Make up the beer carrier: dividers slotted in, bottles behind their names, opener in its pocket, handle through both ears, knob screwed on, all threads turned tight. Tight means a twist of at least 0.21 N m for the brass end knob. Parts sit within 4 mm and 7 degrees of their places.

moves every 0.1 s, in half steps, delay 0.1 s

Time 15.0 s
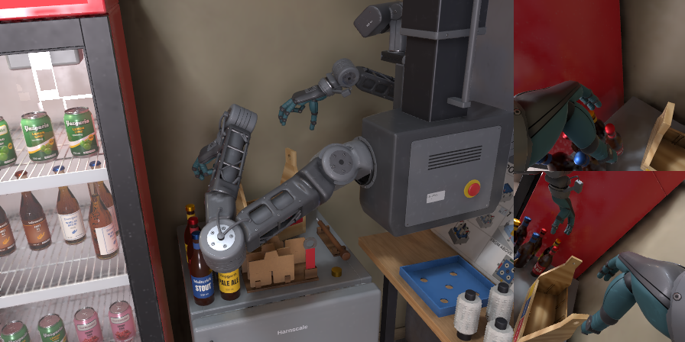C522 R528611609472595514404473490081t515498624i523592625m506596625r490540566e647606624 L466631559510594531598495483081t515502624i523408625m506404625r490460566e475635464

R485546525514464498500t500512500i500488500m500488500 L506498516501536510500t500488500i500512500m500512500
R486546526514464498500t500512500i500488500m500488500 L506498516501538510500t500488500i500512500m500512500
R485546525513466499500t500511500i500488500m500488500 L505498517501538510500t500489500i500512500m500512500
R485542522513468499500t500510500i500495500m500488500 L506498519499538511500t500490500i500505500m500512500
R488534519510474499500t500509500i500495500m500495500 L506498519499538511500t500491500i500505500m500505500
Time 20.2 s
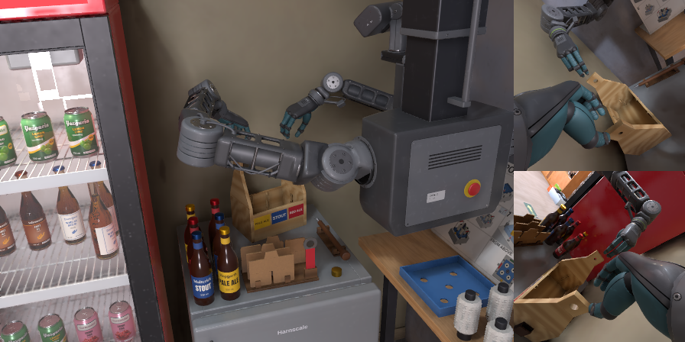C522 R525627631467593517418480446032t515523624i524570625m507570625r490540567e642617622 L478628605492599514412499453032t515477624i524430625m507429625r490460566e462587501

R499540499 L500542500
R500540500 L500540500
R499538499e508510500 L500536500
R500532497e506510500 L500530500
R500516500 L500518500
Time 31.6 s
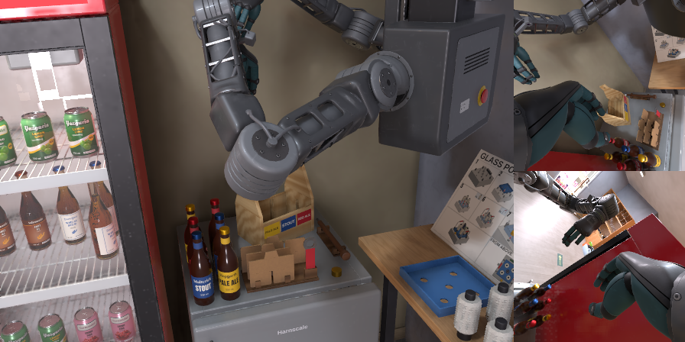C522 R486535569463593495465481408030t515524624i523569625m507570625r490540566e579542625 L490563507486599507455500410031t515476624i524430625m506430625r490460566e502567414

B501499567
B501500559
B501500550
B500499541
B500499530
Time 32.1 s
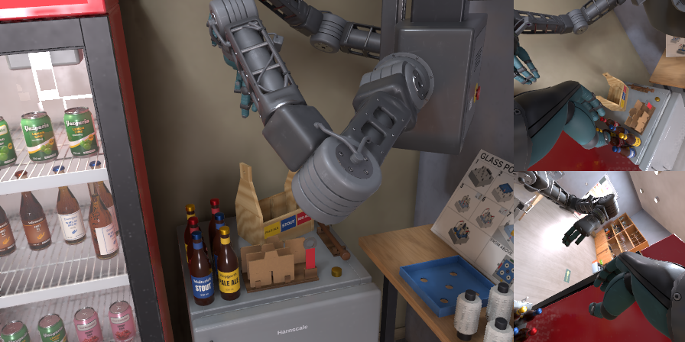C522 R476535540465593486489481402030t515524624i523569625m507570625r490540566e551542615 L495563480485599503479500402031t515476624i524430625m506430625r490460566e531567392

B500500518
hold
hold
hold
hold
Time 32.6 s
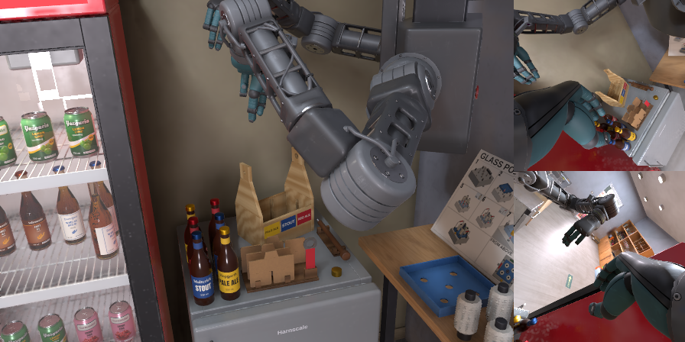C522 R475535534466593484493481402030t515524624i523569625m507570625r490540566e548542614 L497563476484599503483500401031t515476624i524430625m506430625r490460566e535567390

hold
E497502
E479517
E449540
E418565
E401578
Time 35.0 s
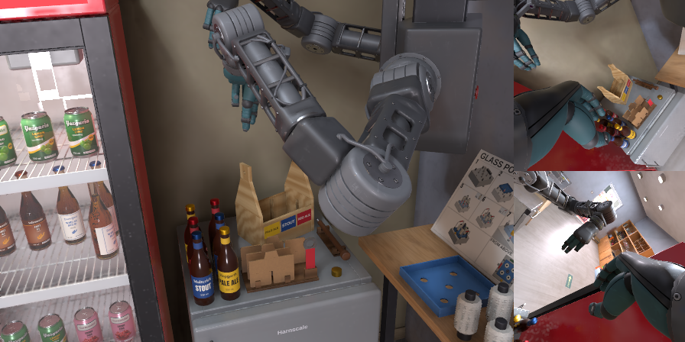C522 R475534534466593484493481402030t515524624i523569625m507570625r490540566e548542614 L492570477488599501494501400031t515476624i524430625m506430625r490460566e534570391

L473540514500482496500e496520506
L472546515499482494500e492524510
L471548519501482493500e493526510
L471552524499480494500e489528514
L473556528499480494500e489526514
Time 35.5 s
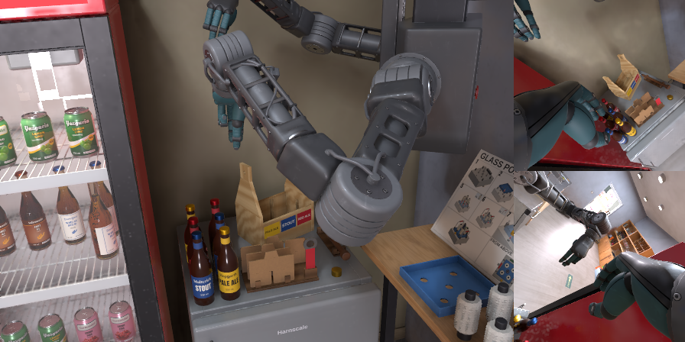C522 R475534534466593484493481402030t515524624i523569625m507570625r490540566e548542614 L485582482494600500511501401031t515476624i524430625m506430625r490460566e532576394

L475560531500480496500e489532518
L476562535500482496500e487532519
L480564539498484496500e484532523
L483564545498484496500e482530523
L487566550499484498500e483530525
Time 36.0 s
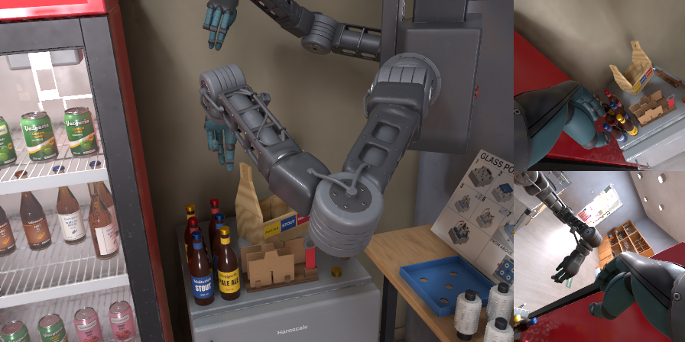C522 R475534534466593484493481402030t515524624i523569625m507570625r490540566e548542614 L479598492499600499526499404031t515476624i524430625m506430625r490460566e528584399

L490566555500486500500e481528526
L495564557498490501500e479526527
L501562561499492503500e478524530
L505562564499492503500e476522530
L510560566500494504500e475518531
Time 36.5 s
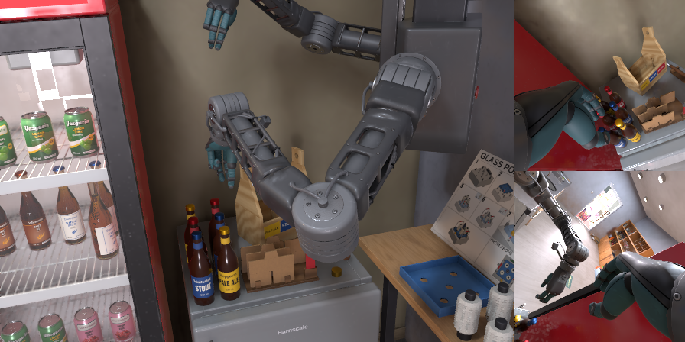C522 R475535534466593484493481402030t515524624i523569625m507570625r490540566e548542614 L479614507499600498536498407031t515476624i524430625m506430625r490460566e522590407

L514556566501496506500e475516533
L521552565501498506500e475514533
L524550564499500507500e475510533
L526546563500502509500e475508533
L529544559502504510500e476506535
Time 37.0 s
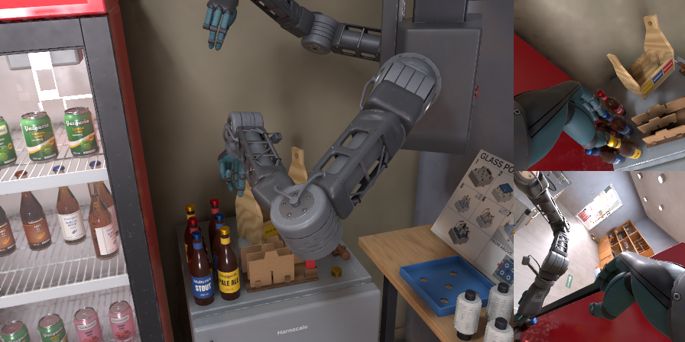C522 R475534534466593484493481402030t515524624i523569625m507570625r490540566e548542614 L484627525492600497537500407031t515476624i524430625m506430625r490460566e515594416

L532542556502506510500e476504530
L535538552502508510500e476500530
L535534548502508510500e476498530
L535532544502508510500e477498528
L534530537502508510500e481498526
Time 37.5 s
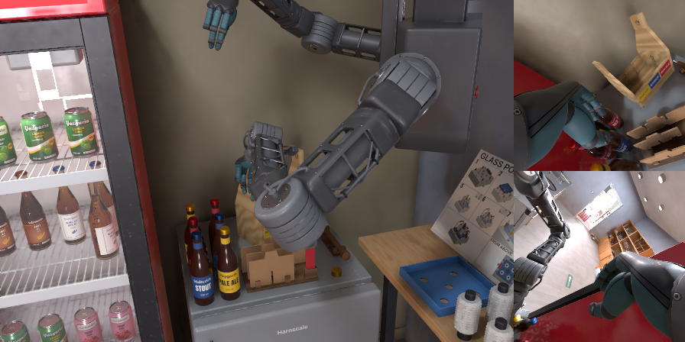C522 R475535534466593484493481402030t515524624i523569625m507570625r490540566e548542614 L492637538484599500531505405031t515476624i524430625m506430625r490460566e509594424

L534526533502510510500e482496523
L532524527501510508500e484494523
L530522524501508508500e485494520
L526520519501508506500e486494517
L524520515501508506500e487494515
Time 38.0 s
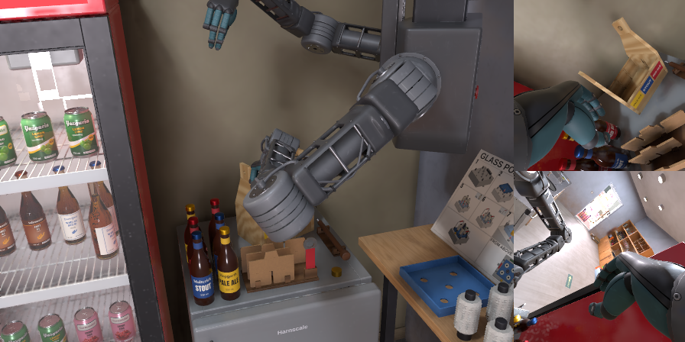C522 R475535534466593484493481402030t515524624i523569625m507570625r490540566e548542614 L500643545476597503522509403031t515476624i524430625m506430625r490460566e505593430

L518516511502508504500e491494513
L518512510502506504500e492494510
L514510507502504504500e493496510
L511506504e496498506
L505504502500502500500
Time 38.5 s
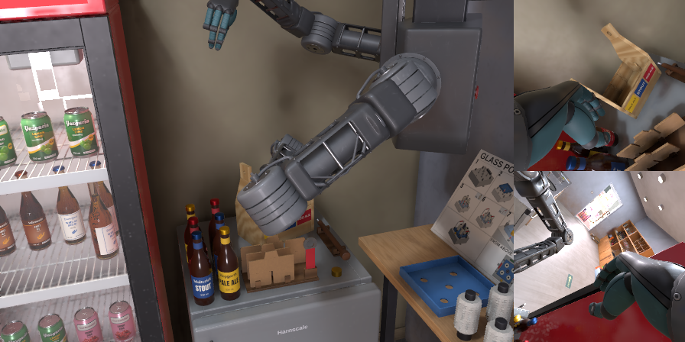C522 R475535534466593484493481402030t515524624i523569625m507570625r490540566e548542614 L504646548473596505517510402031t515476624i524430625m506430625r490460566e503592432

hold
hold
hold
L500518500t500495500i500505500m500505500
L500540500
L500562500t500495500i500505500m500505500
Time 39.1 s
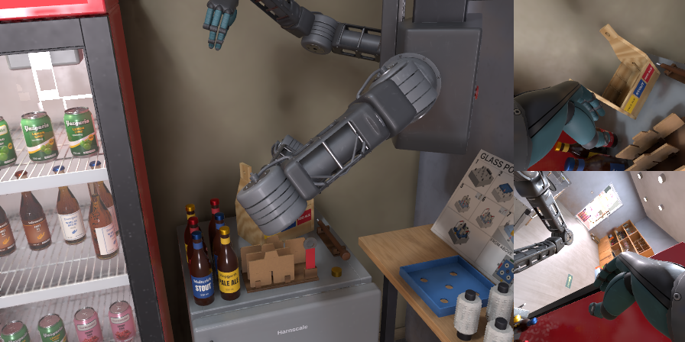C522 R475534534466593484493481402030t515524624i523569625m507570625r490540566e548542614 L505649548473596505517510402026t515474624i524433625m506433626r490460566e503594432

L499574498501500502500t500498500i500501500m500502500
L499578498t501490497i499505499m500505498r500500498
L502574499t500496499i500502499m500503499r500500499e513524509
L500558500t501489497i499506499m500506498r500499498e509516509
L499542498t499501500i501500500m500500501r500500501e508514507
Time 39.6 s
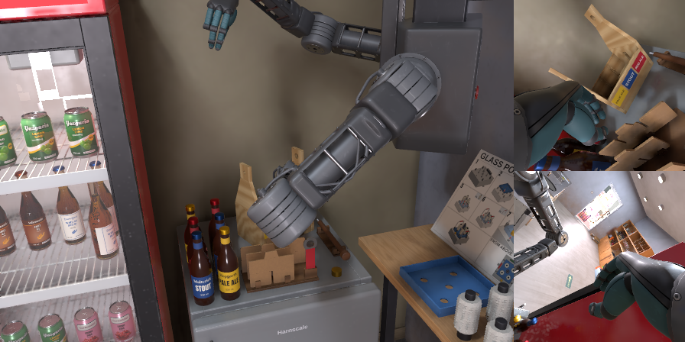C522 R475534534466593484493481402030t515524624i523569625m507570625r490540566e548542614 L505668548473596505517510402011t516465623i523439624m506439624r490460565e507600434

L499524498t500494498i500504499m500503499r500500499e506510504
Lt499507502i501497501m500496501r500500502e503504501
Lr500500501
L500498500
L503502501t500503501
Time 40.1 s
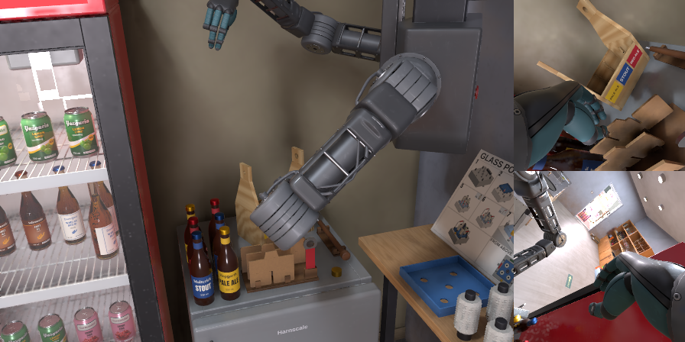C522 R475535534466593484493481402030t515524624i523569625m507570625r490540566e548542614 L504672548472596506517511402015t515467624i524438625m506438625r490460566e508601434

L509518505
L515534509501502502500t500496500i500505500m500504500
L512544508t500495500
L503542503t500495500i500505500m500504500
L500526500t500496500i500505500m500504500
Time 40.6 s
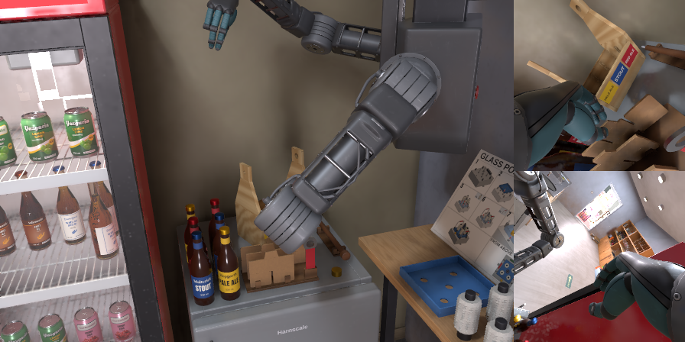C522 R475535534466593484493481402030t515524624i523569625m507570625r490540566e548542614 L506679549472596506516511402009t515465624i524442625m506441625r490460566e511606437

Lt500496500i500505500m500504500
L500502500t500496500i500506500m500504500
Lt500499500i499501500m500505500
Lt500501500m500505500
Lt500496499i499504499m500500499
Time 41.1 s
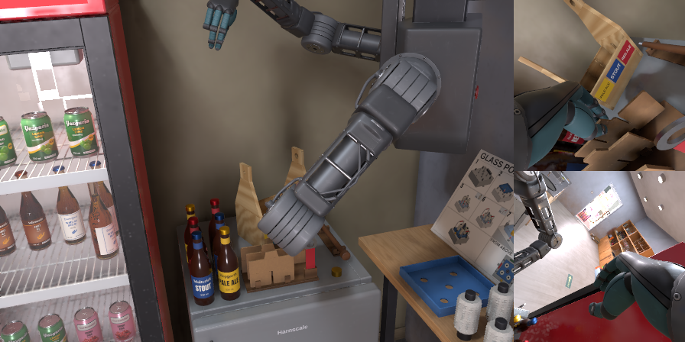C522 R475535534466593484493481402030t515524624i523569625m507570625r490540566e548542614 L507681549472596506516511402002t515463625i524446626m506446625r490460566e511607437

Lt501489497i499507498m500501498r500500498
Lt501484494i498509497m499504497r500500497
Lr500500497
Lt501486495i498510496m499506497r500500497
L500496500r500500497
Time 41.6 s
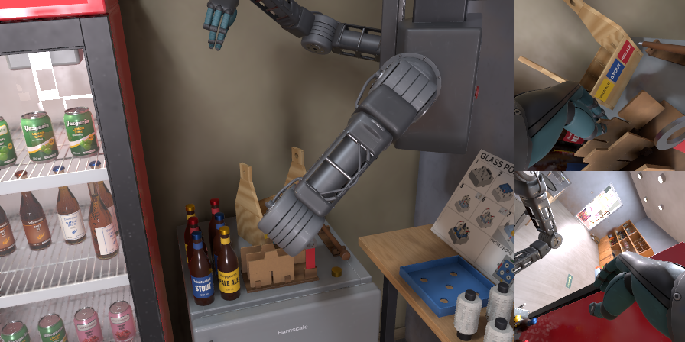C522 R475535534466593484493481402030t515524624i523569625m507570625r490540566e548542614 L506681549472596506516511402000t515461624i524447626m506446625r490460563e511607437

L500482500r500500497
L499464503t502485495m500505498r500500497
L499450503
L504444505r500499497
L517436519495506504500
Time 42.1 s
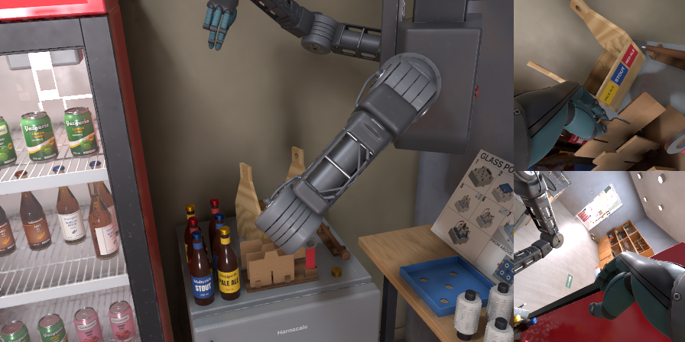C522 R475535534466593484493481402030t515524624i523569625m507570625r490540566e548542614 L507673549472596506516511402000t515461624i525448626m506446625r490460558e509603436

L533430535492512510500e472486541
L550426552487516515500r500499499
L558428560483520516500
L562428564481522517500
L562428564482522519500
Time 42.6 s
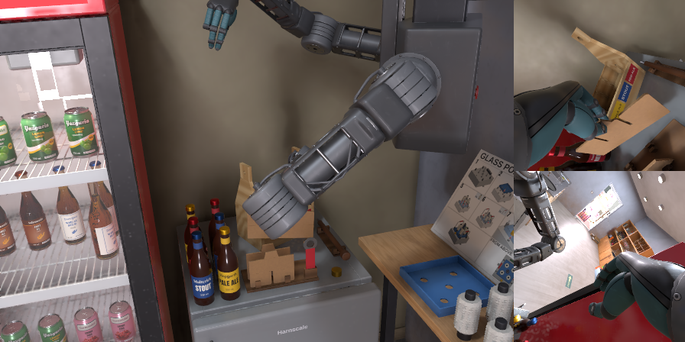C522 R475535534466593484493481402030t515524624i523569625m507570625r490540566e548542614 L517655560462592501503502400000t515461624i525448626m506446625r490458556e502602453

L561428562482520519500
L559430563484520518500e492480618
L555432568485518515500e497474620
L544440574488516512500e507474613
L513468582496508500500e512484580
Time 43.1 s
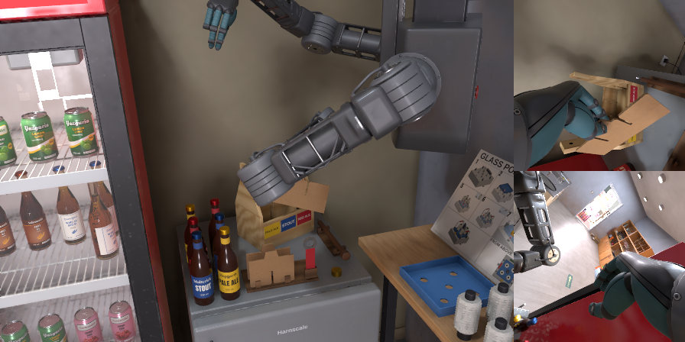C522 R475535534466593484493481402030t515524624i523569625m507570625r490540566e548542614 L531637576447584496486487402000t515461624i525448626m506446625r490458556e501597483

L476498583506498489500
L450528569514488483500
L441542555519484478500
L438546543519484478500
L438544539517484479500
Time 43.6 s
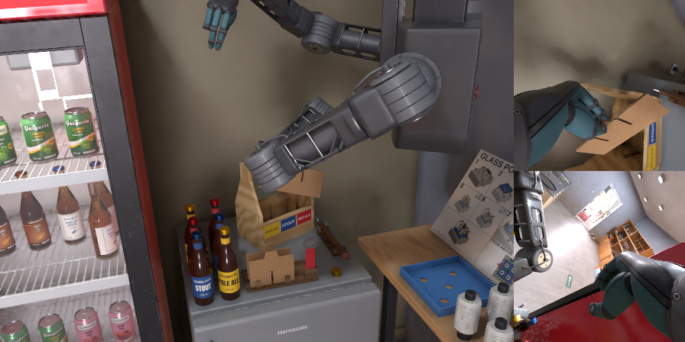C522 R475535534466593484493481402030t515524624i523569625m507570625r490540566e548542614 L524640595457590500490495401000t515461624i525448626m506446625r490458556e505600488

L444542536517484479500
L451538533516486482500
L458532528513490485500
L466524522510492489500t503485495i496510496r500499500
L481514511
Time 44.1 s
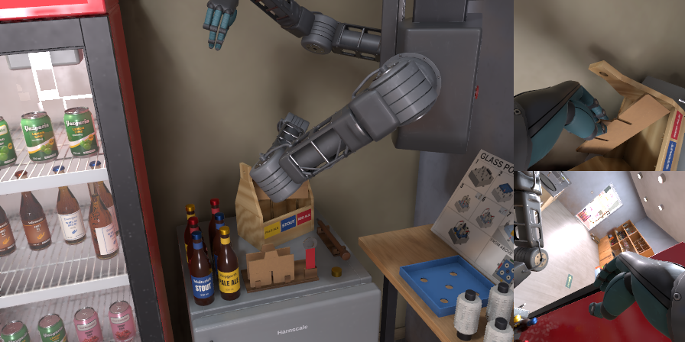C522 R475535534466593484493481402030t515524624i523569625m507570625r490540566e548542614 L512649604472596507502508400000t515461624i525448626m506446625r490458556e508604487

hold
hold
L501502502500490500500
L501506502500482500500
L502506504501474502500e515510513
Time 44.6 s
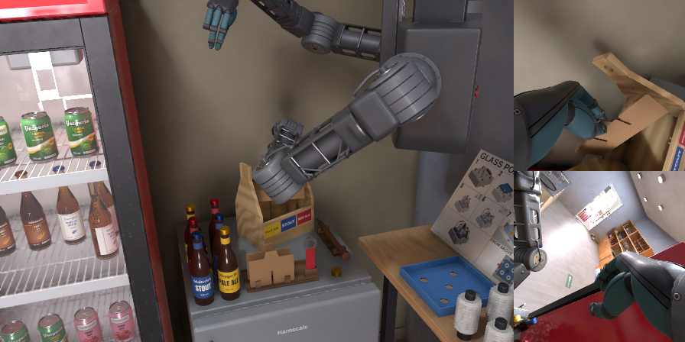C522 R475535534466593484493481402030t515524624i523569625m507570625r490540566e548542614 L510651605473596507508510401000t515461624i523448626m506446625r490457556e509606488

L498508501499470503500
L499508503499468503500
L501508502499468503500
L501508502499468503500
L499508503499468503500
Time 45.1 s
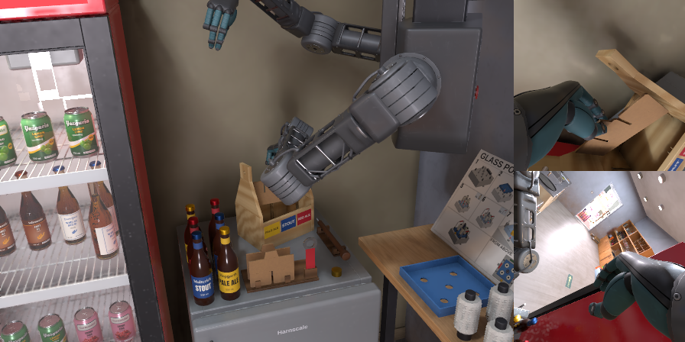C522 R475535534466593484493481402030t515524624i523569625m507570625r490540566e548542614 L510653606471596500534510407000t515461624i523448626m506446625r490457556e515609494

L502508504499468503500
L499508503499470503500e515496528
L499506503501474502500e505488526
L498504501501482502500
L500502500500490500500e500492511
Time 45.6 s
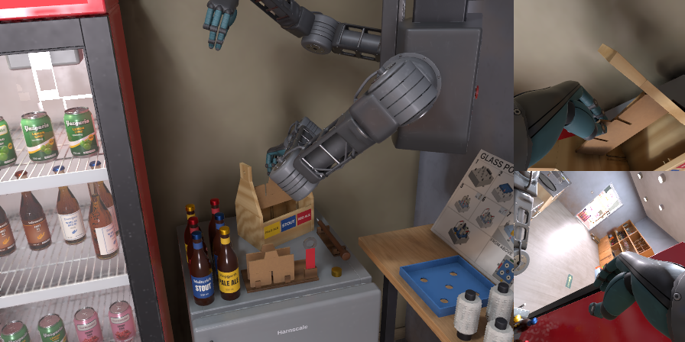C522 R475534534466593484493481402030t515524624i523569625m507570625r490540566e548542614 L510655606471595492557511419000t515461624i523448626m506446625r490457556e519608500

hold
L498498501
hold
L500502500
L498508501
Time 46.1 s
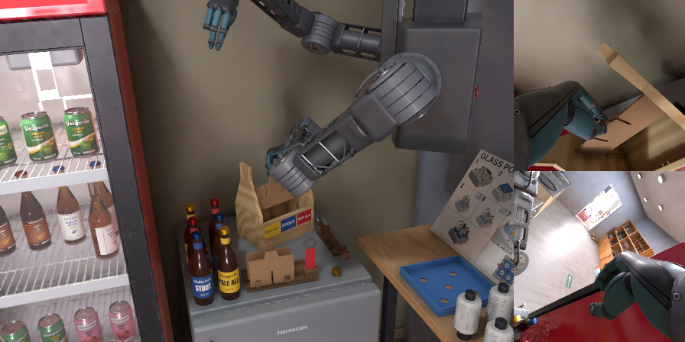C522 R475535534466593484493481402030t515524624i523569625m507570625r490540566e548542614 L510655606471595491560510420000t515461624i523448626m506446625r490457556e519608501

L498518501e495494502
L499522503e491490504
L498522501e493492503
L500522500e498498501
L500520500
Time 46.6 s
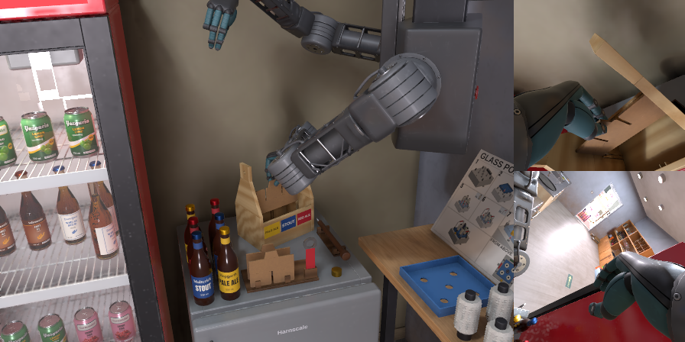C522 R475535534466593484493481402030t515524624i523569625m507570625r490540566e548542614 L510660606471595491559510420000t515461624i523448626m506446625r490457556e518606502

L500512500
hold
hold
hold
L500520500
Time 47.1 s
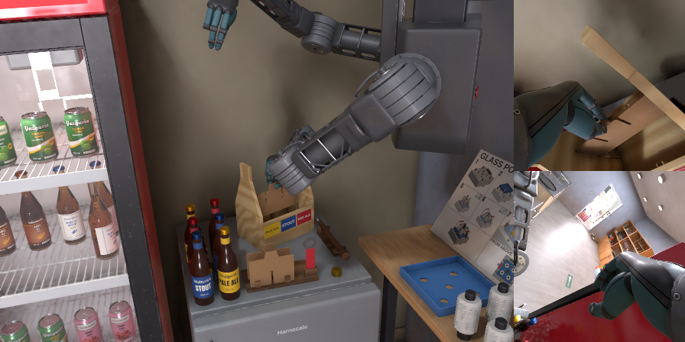C522 R475535534466593484493481402030t515524624i523569625m507570625r490540566e548542614 L510662606471595491559510420000t515461624i523448626m506446625r490457556e518607502

L500542500
L501556497
L500556500
L500552500
L500546500
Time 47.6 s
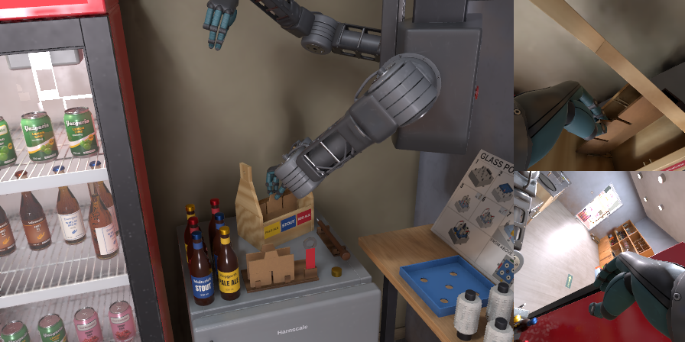C522 R475535534466593484493481402030t515524624i523569625m507570625r490540566e548542614 L510675607471595491559510420000t515461624i523448626m506446625r490457556e523610503

L499534498
L499522498
L500512500
L500504500
hold
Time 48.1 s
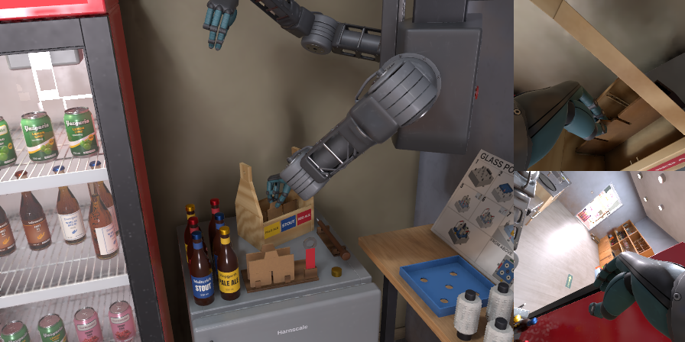C522 R475535534466593484493481402030t515524624i523569625m507570625r490540566e548542614 L510680607471595491559510420000t515461624i523448626m506446625r490457556e525611503

hold
Lt502489496i499507497m500504498
Lt501496499i500502499m500501499
Lt500501500i500499500m500499500
Lt500503500i499497500m500497500
Lt500505500i499495500m500495500
Lt500507500i500490500m500493500r500502504
Lt500504500i500493500m500495500r500501505
Li501496500r500501505
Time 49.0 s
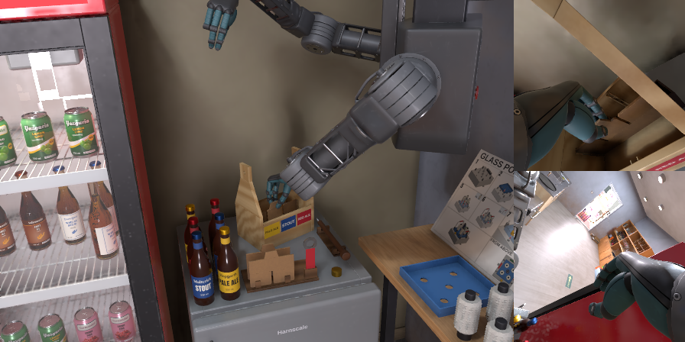C522 R475535534466593484493481402030t515524624i523569625m507570625r490540566e548542614 L510680606471595491559510420013t515468625i523440626m506439625r490458558e525611503

Lr500501505
Lr500501505
Lr500501504
hold
hold
